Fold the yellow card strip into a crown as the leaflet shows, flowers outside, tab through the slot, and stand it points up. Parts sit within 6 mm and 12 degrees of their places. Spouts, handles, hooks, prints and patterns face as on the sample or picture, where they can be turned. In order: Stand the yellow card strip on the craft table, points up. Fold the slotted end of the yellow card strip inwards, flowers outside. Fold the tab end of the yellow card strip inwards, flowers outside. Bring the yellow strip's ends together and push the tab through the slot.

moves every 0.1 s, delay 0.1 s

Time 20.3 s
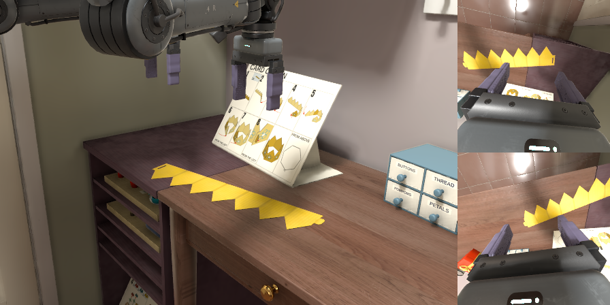C520 R515557484500600500439500579094e467510407 L460557537500600500438500579094e383512490

hold
B505498500
B517494500
B531489499
B540485499
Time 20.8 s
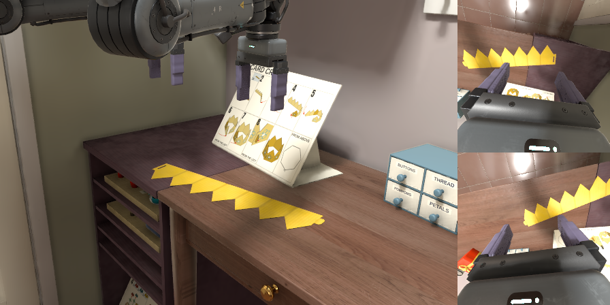C520 R519558486500600500439500579094e471510408 L464557539500600500438500579094e386512491

B539486499
B529490499
B513495500
hold
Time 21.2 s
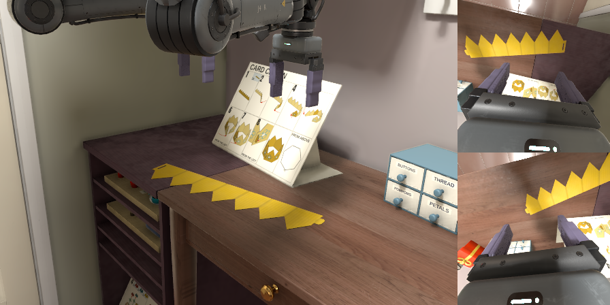C520 R536557491500600500439500579094e487510413 L481556544500600500439500579094e403512497

hold
hold
hold
hold
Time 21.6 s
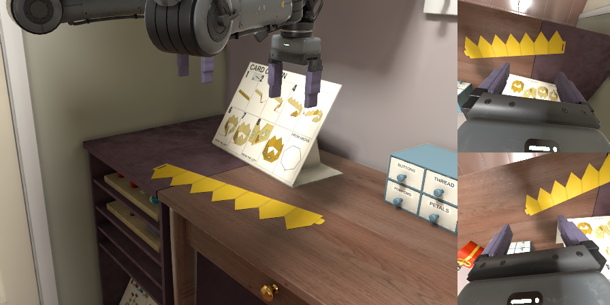C520 R534557490500600500439500579094e487510414 L480557543500600500439500579094e403512497

hold
R500502500 L500502500
R500507500e500507500 L500507500e500507500
R500513500e500514500 L500513500e500514500
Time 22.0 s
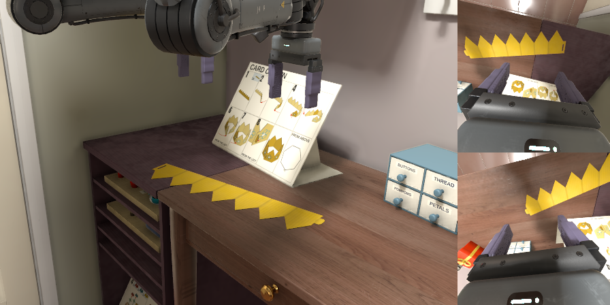C520 R534558490500600500439500579094e487510414 L480557543500600500439500579094e403512497

R500513500e500515500 L500513500e500515500
R500507500e500508500 L500507500e500508500
hold
R500500500 L500500500
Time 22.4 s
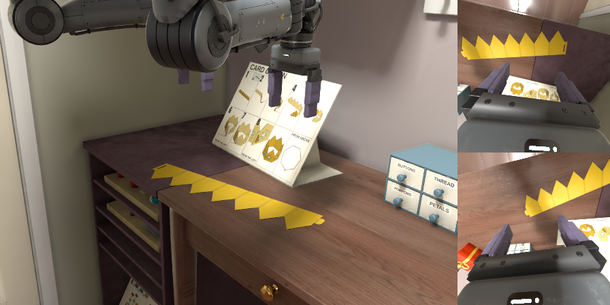C520 R534562490500600500439500579094e487515414 L480562543500600500439500579094e403517497

hold
hold
R503500498503498497460 L504513498500503500500
R507500496507495495460 L508528495500507500500
R510500493510493492460 L511540491500511500500
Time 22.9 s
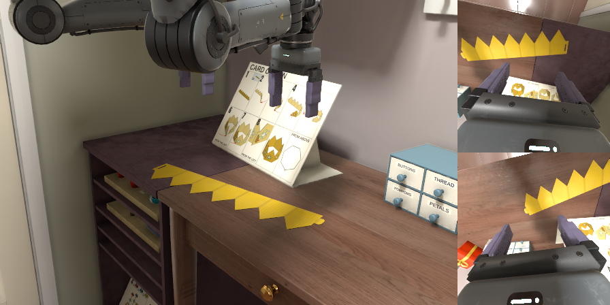C520 R535562490503600503437499578094e487515412 L481566543500600500441500581094e403517497

R511500493512491490500 L513546491500514500500
R510500493512491489500 L515549491500516500500
R509501494511491489460 L515549491500517499500
R508501494511490488471 L514546492500518499500
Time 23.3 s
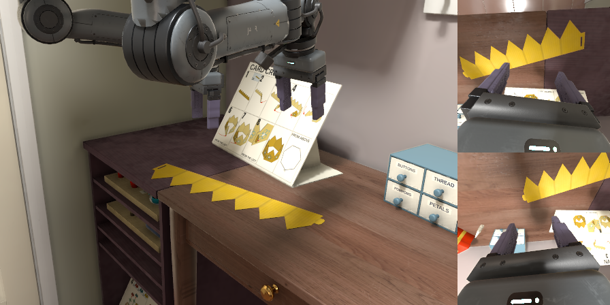C520 R540562487516596522427497568064e482517401 L487587539499600500461500592094e408517497

R506501494511490488500 L513544492500519500500
R505502493510490488500 L512541492500519499500
R504503493509490487500 L511538494500518499500
R501503493508490486500 L509531495500515500500
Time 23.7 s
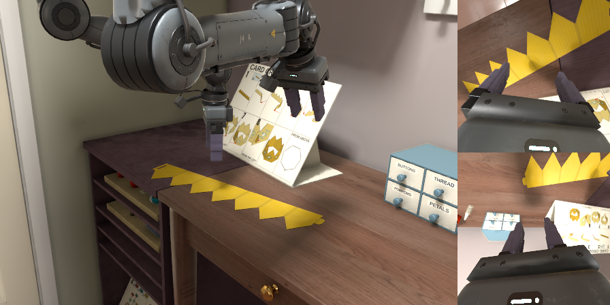C520 R543563484529587539417502556042e479517388 L493606535500600500489500599094e415515502

R500503494507490486500 L507522496500514500500
R498505494507490486500 L504512497500526499500
R496506494506490485500 L500504500500539499500
R494506494505491485500 L499500501500542500500
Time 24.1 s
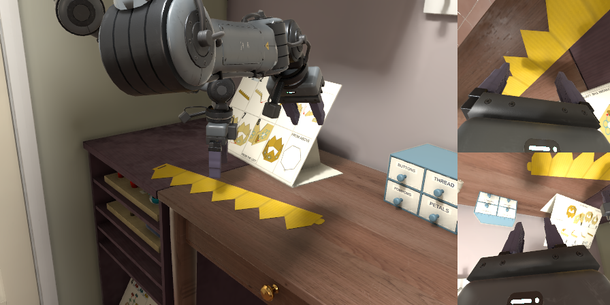C520 R542565481539575553411516543042e482513372 L495614534500600500524500597094e422513508

R493506494505491485500 L500499501500536500500
R490508494504491484500 L500500500500521500500
R487509495503491484500
R485510495502491484500
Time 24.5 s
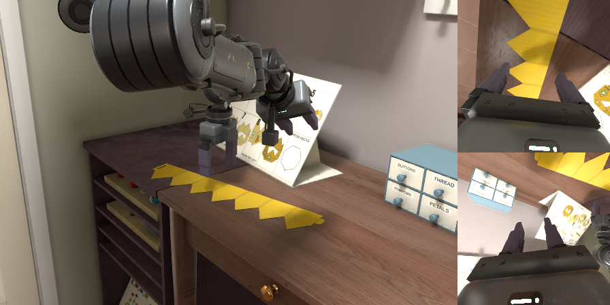C520 R538568479547561564412535532042e483510363 L495614534500600500563500578094e422512514

R484510495501492483500
R481512496499492483500 L501499500
R478513497499492483500
R476514497498492483500
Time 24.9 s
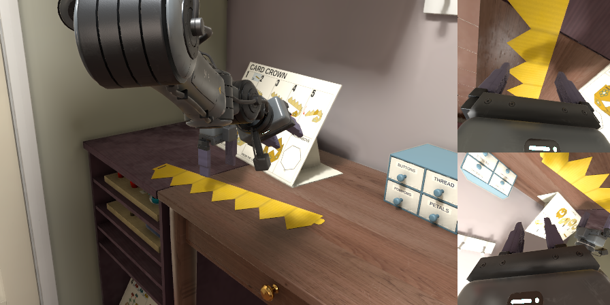C520 R530573477552548571420557521042e480509360 L495614534500600500562500578094e422512514

R475515497497493484500
R477513498497494487500
R481510499497496490500
R490506499499498494500
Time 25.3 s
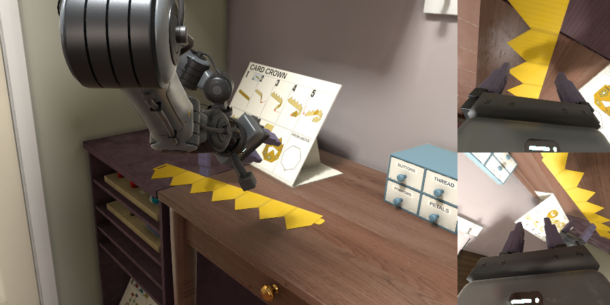C520 R520579476554539574433574510042e476510361 L495614534500600500562500578094e422512514

hold
R501500500500500500500
hold
L500502500
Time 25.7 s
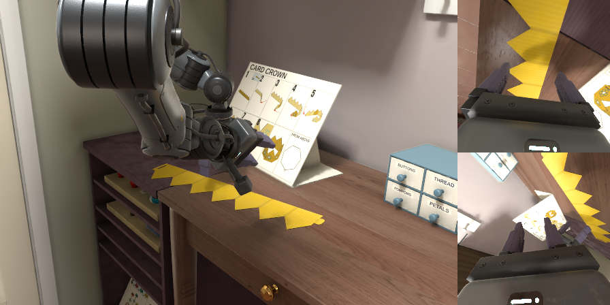C520 R518580476555537575436576509042e475510362 L495614534500600500562500578094e422512514

L500509501
L501517501
L501521501
L501522500
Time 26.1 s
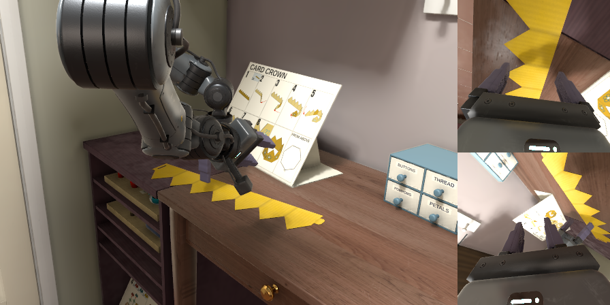C520 R518580476555537575436576509042e475510362 L495620534500600500562500578094e425511515

L500519500
L500515500
L500511501
L500507500
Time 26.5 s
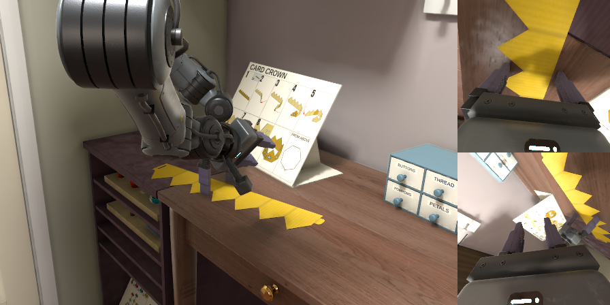C520 R518580476555537575436576509042e475510362 L495627534500600500562500578094e437506515

L500504499
R500500500 L499503499500500500483
hold
hold
